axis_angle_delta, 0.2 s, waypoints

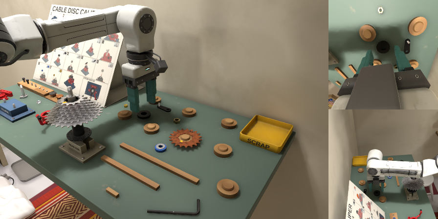R 787 214 47, 0 0 -100, 99 10 0, 57. Base. Camera 363 -317 395, 60 63 -48, 71 -70 -2

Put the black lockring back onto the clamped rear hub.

position: 0.0 0.0 -1.9; rotation: -0.03 -0.70 -0.71 0.1
base: 0.0 0.0 0.0
